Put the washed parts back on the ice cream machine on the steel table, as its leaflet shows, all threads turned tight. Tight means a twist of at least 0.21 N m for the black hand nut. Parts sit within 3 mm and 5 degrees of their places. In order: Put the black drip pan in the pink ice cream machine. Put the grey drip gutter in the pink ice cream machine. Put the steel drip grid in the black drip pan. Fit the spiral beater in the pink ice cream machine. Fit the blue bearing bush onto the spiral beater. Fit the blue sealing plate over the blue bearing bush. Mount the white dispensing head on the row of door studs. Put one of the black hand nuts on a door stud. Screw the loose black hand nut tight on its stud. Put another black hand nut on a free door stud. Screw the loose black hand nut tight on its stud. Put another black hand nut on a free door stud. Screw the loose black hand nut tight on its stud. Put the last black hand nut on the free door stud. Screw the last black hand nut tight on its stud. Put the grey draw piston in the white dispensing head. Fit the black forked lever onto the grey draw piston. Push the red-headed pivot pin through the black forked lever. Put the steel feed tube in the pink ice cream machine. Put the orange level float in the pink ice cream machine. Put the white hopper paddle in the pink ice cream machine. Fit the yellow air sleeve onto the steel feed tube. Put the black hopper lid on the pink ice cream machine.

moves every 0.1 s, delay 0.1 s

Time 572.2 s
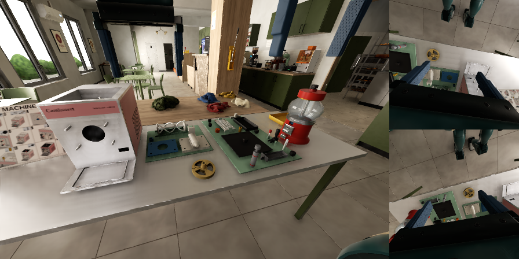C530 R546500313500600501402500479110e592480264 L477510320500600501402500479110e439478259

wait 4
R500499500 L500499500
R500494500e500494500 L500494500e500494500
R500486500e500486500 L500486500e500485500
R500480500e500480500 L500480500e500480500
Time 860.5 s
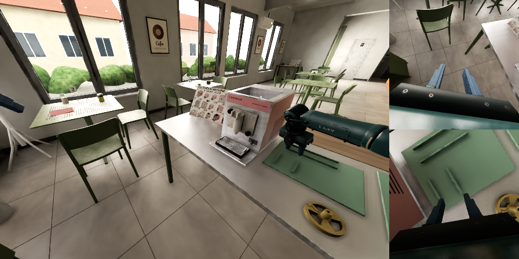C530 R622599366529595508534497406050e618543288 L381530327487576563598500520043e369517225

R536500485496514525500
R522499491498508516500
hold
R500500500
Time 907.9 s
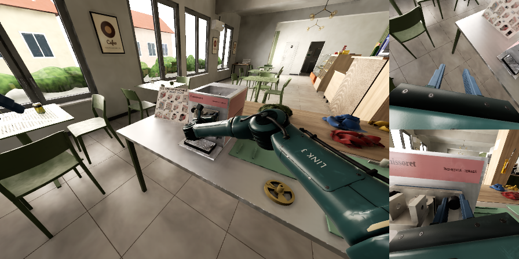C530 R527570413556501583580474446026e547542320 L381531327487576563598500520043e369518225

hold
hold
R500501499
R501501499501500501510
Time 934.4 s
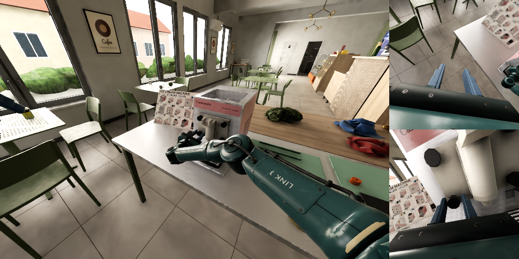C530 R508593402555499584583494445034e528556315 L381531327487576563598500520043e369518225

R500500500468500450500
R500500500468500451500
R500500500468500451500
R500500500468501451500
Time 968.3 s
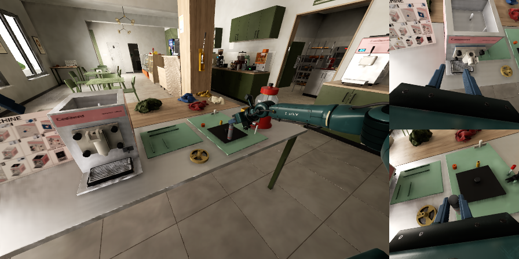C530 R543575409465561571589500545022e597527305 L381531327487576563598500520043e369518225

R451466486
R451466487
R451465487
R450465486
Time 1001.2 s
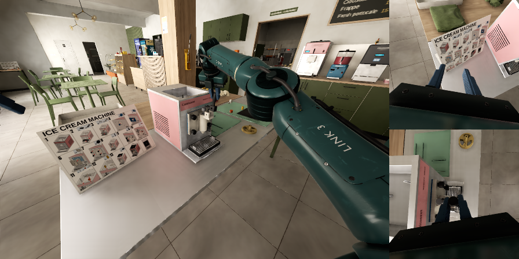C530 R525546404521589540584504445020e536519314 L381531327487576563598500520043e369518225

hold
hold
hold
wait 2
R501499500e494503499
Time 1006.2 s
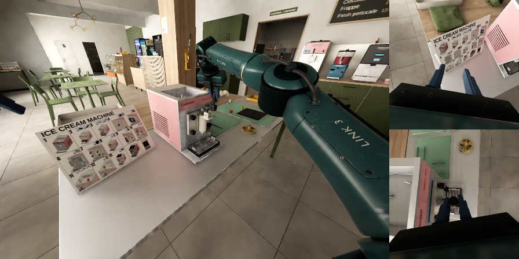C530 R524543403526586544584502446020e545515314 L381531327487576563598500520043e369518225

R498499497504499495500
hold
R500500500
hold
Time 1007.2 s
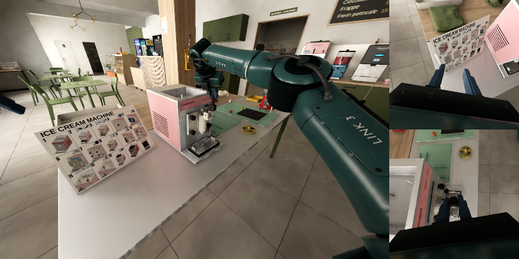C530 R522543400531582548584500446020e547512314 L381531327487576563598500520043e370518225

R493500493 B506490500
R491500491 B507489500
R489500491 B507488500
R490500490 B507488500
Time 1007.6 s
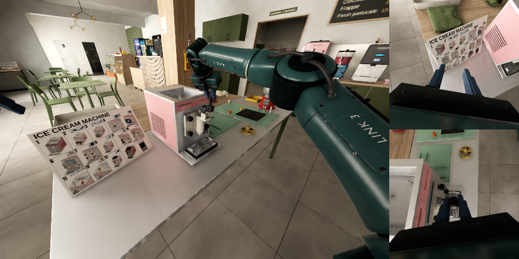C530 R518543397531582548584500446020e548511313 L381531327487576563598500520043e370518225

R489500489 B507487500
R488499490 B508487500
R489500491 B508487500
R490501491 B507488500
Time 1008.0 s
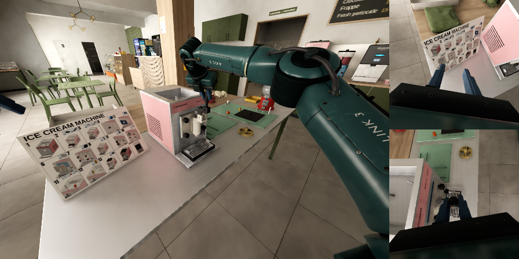C530 R513543393530582548584500446020e548510313 L381531327487576563598500520043e370518225

R490500490 B507488500
R491499491 B506490500
R492500493 B506491500
R494500494 B505492500
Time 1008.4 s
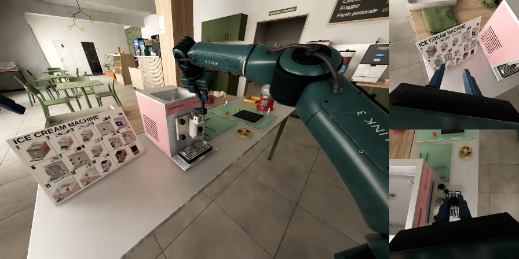C530 R509543389530582548584500446020e547509312 L381531327487576563598500520043e370518225

R495499495 B503494500
R497500497 B502496500
hold
hold
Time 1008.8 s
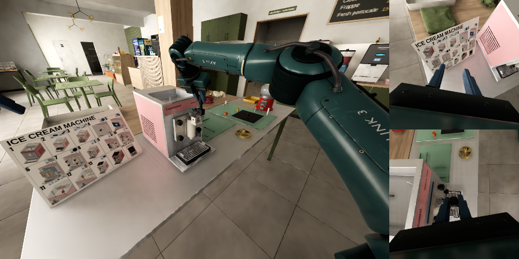C530 R507543387530582548584500446020e546508312 L381531327487576563598500520043e369518225

hold
hold
hold
hold
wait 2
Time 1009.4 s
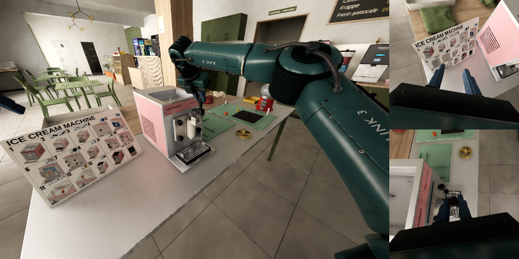C530 R507543387531582548584500446020e546508311 L381531327487576563598500520043e369518225

R500501500499500501500
R501502502497500503500
R502503503496500505500
R502504503495500505500
R502504503495500505500
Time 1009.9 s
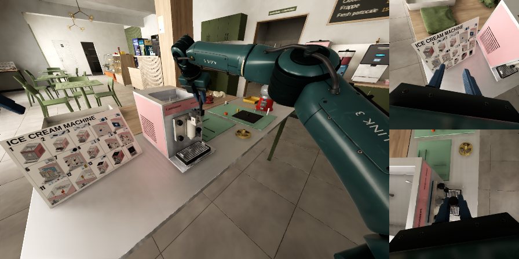C530 R508544388525586543584502446020e546510312 L381531327487576563598500520043e369518225

R501504502496500505500
R502504502496500505500
R502503503495500505500
R502503503495500505500
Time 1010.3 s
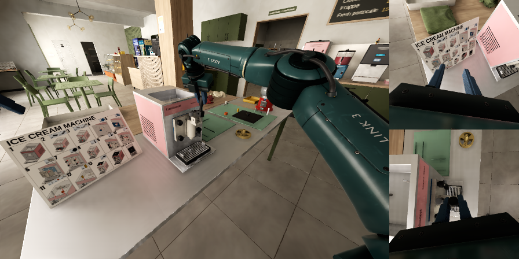C530 R509546389519591538584505446020e546512313 L381531327487576563598500520043e369518225

R501504502496500505500
R501505501
R500505501
R500503501500500499500
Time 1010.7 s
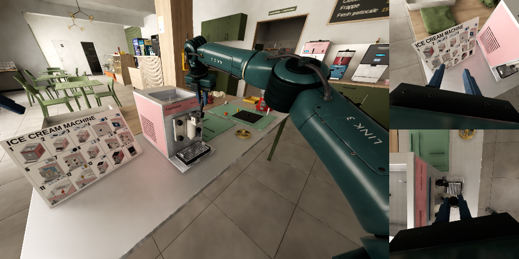C530 R509548390514593534584507446020e546514314 L381531327487576563598500520043e369518225

R501501501501500498500
R501500500503500497500
R499500498504500496500
R498500498505500495500
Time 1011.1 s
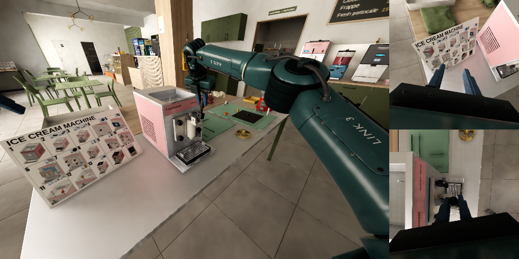C530 R509548390517592536584505446020e547513314 L381531327487576563598500520043e369518225

R497500498505500495500
R498500498505500495500
R498500498505500495500
R497499497504500494500
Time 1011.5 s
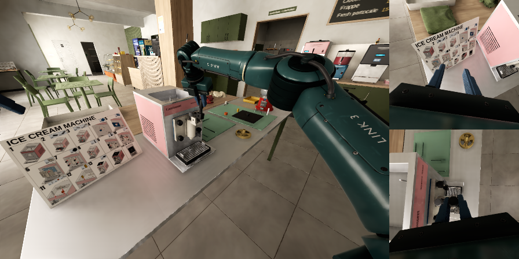C530 R508548389525586544584503446020e547512313 L381531327487576563598500520043e369518225

R497499497504500494500
R497501498504500496500
R499503499
R500505499
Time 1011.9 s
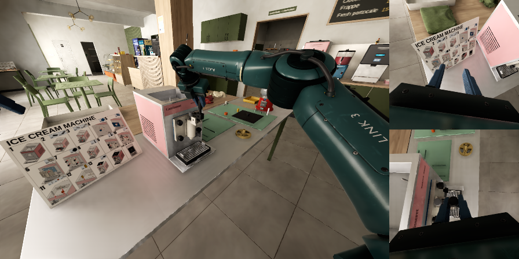C530 R507549388530582548584500446020e546511313 L381531327487576563598500520043e369518225

R500506500
R499506500
R499506499
R499505500
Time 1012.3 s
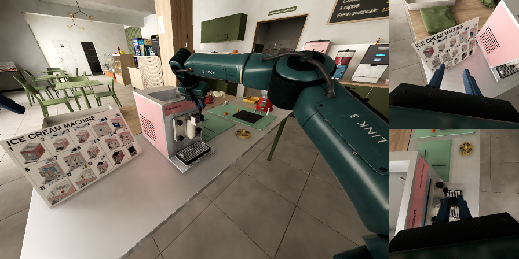C530 R507551388530582548584500446020e547512313 L381531327487576563598500520043e369518225

R499504501
R498503502
R498503502
R497503502
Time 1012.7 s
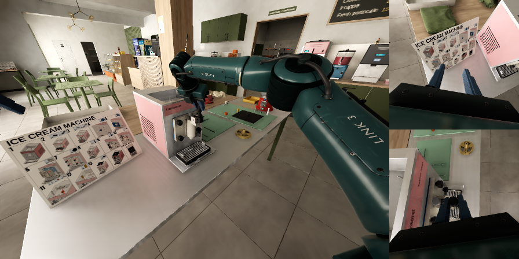C530 R506553388530583548584500446020e546513314 L381531327487576563598500520043e369518225

R497501503
R496500504
R496500504
R496500504
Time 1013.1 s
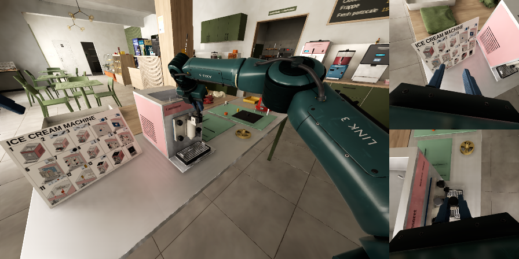C530 R505553390530583548584500446020e543514314 L381531327487576563598500520043e369518225

R496500504
R496500504
R496500503
R497501502
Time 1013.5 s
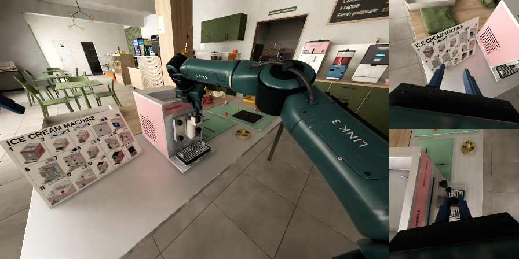C530 R503553391530583548584500446020e540515314 L381531327487576563598500520043e369518225

R499502501500500500500
R499502500
hold
hold
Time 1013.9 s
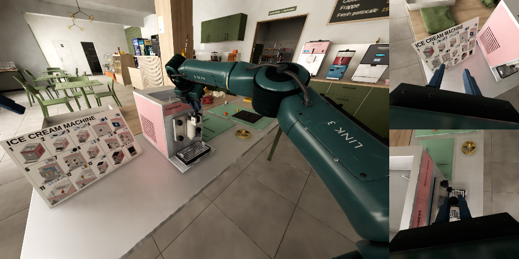C530 R503554392531582548584500446020e539516314 L381531327487576563598500520043e369518225

R500501500500500500516
hold
hold
hold
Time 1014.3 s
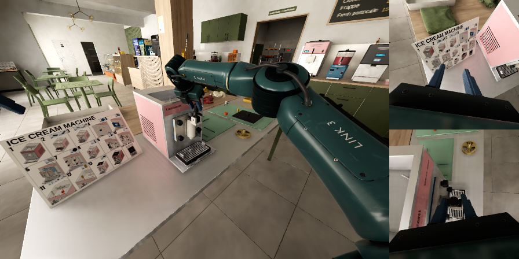C530 R503554392531582548584500446036e539516314 L381531327487576563598500520043e369518225

hold
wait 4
R501488499
R503477497
R504474495
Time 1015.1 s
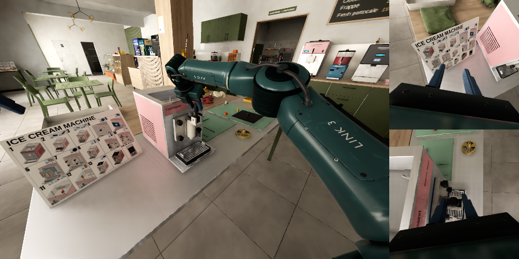C530 R503551392531582548584500446036e539514313 L381531327487576563598500520043e369518225

R508477496499499500500
R523485498496495499500
R540493498493492497500
R553500498490489496500
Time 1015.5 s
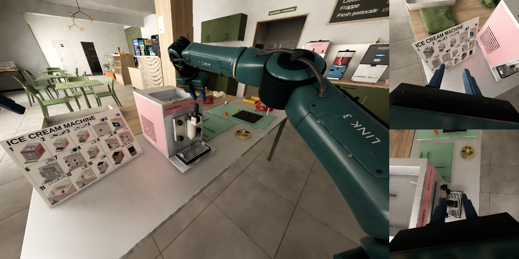C530 R511543390529584546587497451036e549509312 L381531327487576563598500520043e370518225

R557503498489487496500
R559505498489487496500
R559505498488487496503
R558505498488487496500
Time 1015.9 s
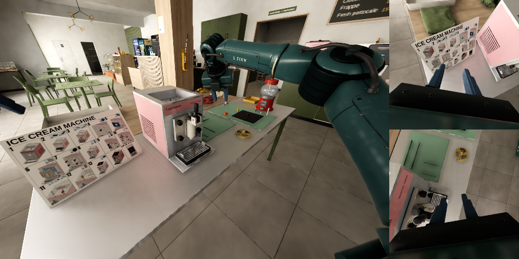C530 R535544389527589538594485470036e569510311 L381531327487576563598500520043e369518225

R559504497489487496500
R560504497489487496500
R559504498489487496500
R559505498489487496500e520504493
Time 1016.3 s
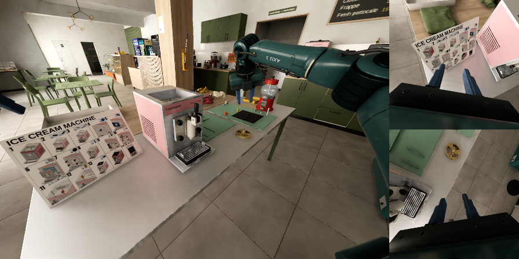C530 R561546388525593527597476492039e583513308 L381531327487576563598500520043e369518225

R560504498489486496500
R559503498489486496500
R559505497489486495500
R557508495488486495500
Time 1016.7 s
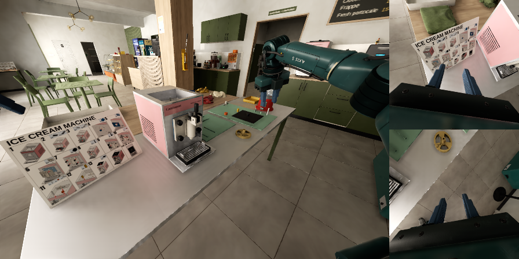C530 R591548386526595516594471520039e588515307 L381531327487576563598500520043e369518225

R555512492487485495500
R551521487486483494500
R546529483485482494500
R544535479484481494500
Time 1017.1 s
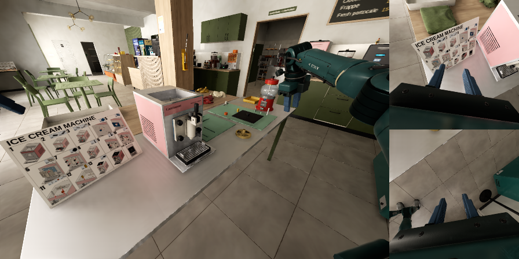C530 R611555382530595505585471545039e592520306 L381531327487576563598500520043e369518225

R543536478484480494500
R543537477484480494500
R542536478484480494500
R543536478483480494500
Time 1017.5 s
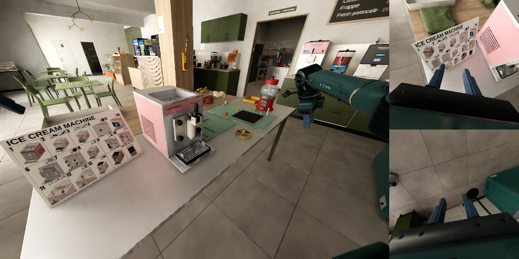C530 R630571372540591492564479574039e602528302 L381531327487576563598500520043e369518225

R543536479483480494500
R542536479484480494500
R540534480485481495500
R524520487490489497500
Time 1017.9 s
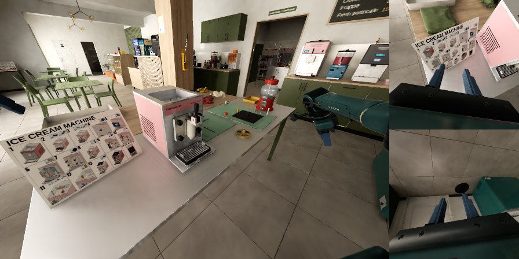C530 R649587363551584484537495593039e608535298 L381531327487576563598500520043e369518225

R508506496
hold
R499499500501500500500
hold
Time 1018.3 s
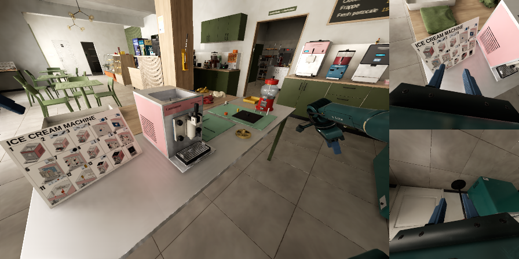C530 R653591361554582482531500595039e609535297 L381531327487576563598500520043e369518225

R500500500
hold
hold
hold
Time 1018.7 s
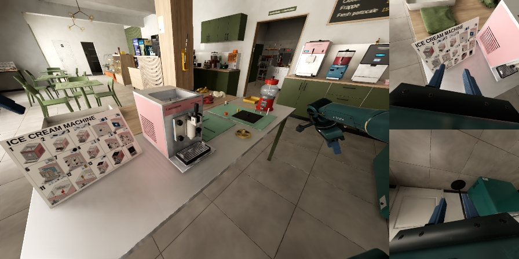C530 R653591361554582483531500595039e609535297 L381531327487576563598500520043e369518225

R499501500
hold
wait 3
B500498501
B501496502
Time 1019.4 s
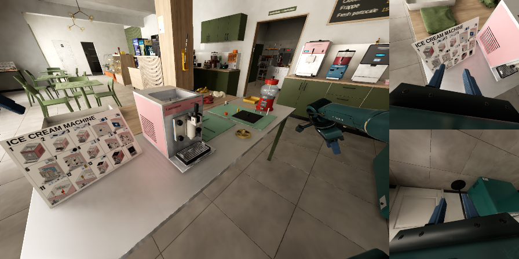C530 R653591361554582483531500595039e609535297 L381531327487576563598500520043e370518225

B501495503
B501493504
R500499500 B501491505
B502489506
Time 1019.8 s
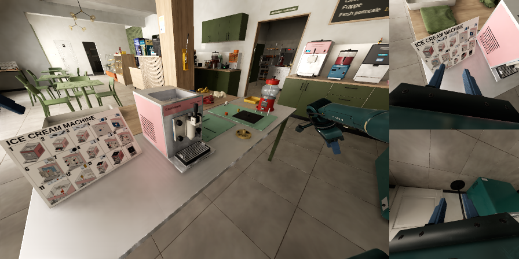C530 R653591361554582483531500595039e609535297 L381531327487576563598500520043e369518225

B502488507
B503486508
B503484509
B503482510
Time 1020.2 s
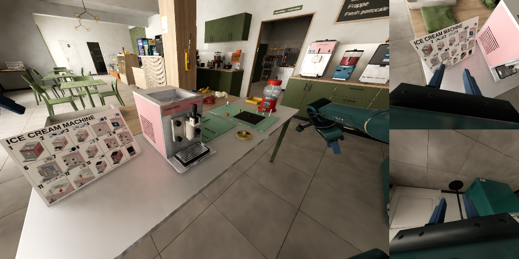C530 R653591361554582483531500595039e610535298 L381531327487576563598500520043e370518225

B503481511
B504479512
B504478512
B504476513
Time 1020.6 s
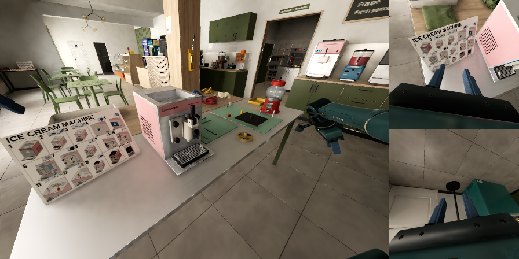C530 R653591361554582483531500595039e609535297 L381531327487576563598500520043e369518225

B504475514
B505473515
B505472516
B505471517
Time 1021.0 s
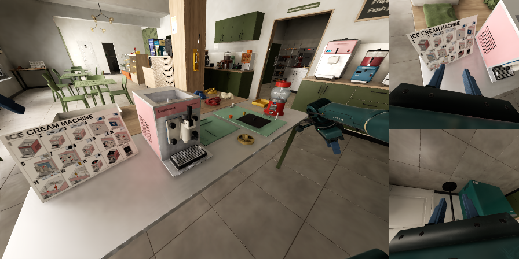C530 R653591361554582483531500595039e609535297 L381531327487576563598500520043e369518225

B505470517
B506468517
B506467518
B506467519
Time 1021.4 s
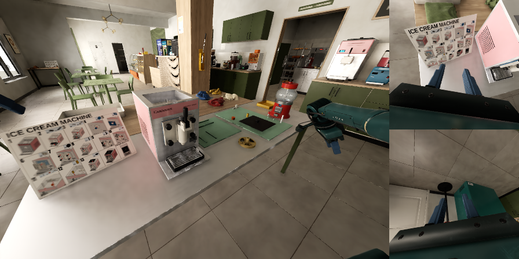C530 R653591361554582483531500595039e610535299 L381531327487576563598500520043e371518225

B506465520
B507464520
B507463521
B507463521
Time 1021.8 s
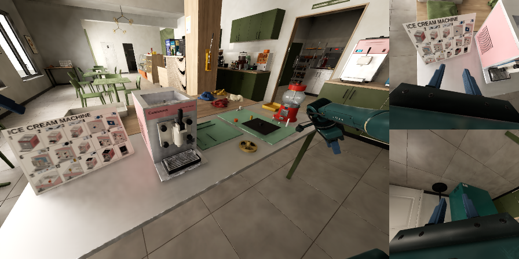C530 R653591361554582483531500595039e610535299 L381531327487576563598500520043e371518225

B507463521
B507462522
B507461522
B507461522
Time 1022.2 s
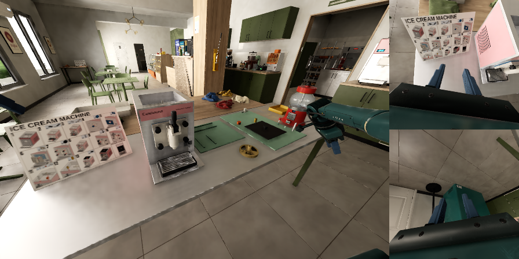C530 R653591361554582483531500595039e609535297 L381531327487576563598500520043e369518225

B507460522
B507459522
B508459522
B508460523
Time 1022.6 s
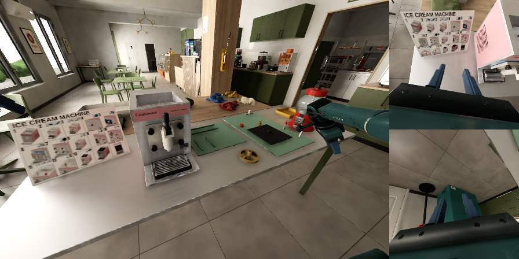C530 R653591361554582483531500595039e610535299 L381531327487576563598500520043e371518225

B507460523
B507460523
B508460522
B508461522
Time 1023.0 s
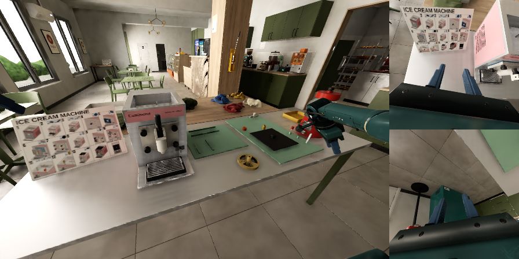C530 R653591361554582483531500595039e610535299 L381531327487576563598500520043e371518225

B507461522
B507461522
B507461522
B507462521
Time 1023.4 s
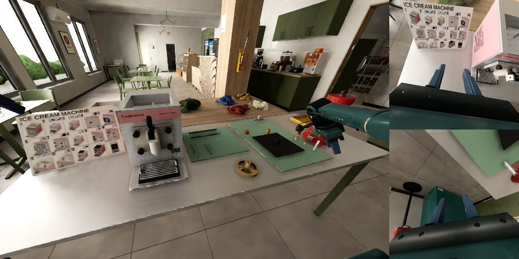C530 R653591361554582483531500595039e609535297 L381531327487576563598500520043e369518225

B507463521
B507464521
B506465520
B506465519
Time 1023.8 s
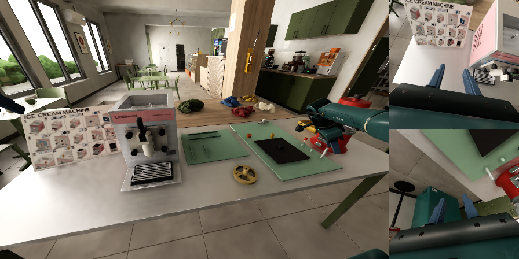C530 R653591361554582483531500595039e609535297 L381531327487576563598500520043e369518225

B506466519
B506467519
B506468518
B506469517
